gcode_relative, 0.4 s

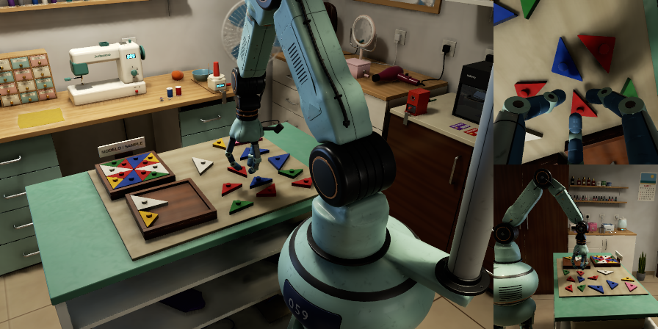R -145 -422 81, 3 -1 -100, 93 36 2, 30, tips 0 -23 146, 20 12 147, -20 11 146. Base. Camera 592 374 672, -60 -65 -48, -73 68 -1

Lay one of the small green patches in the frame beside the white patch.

G91 G1 X-104.0 Y37.0 Z-3.8 A0.2 B0.7 C-20.1 S30.5
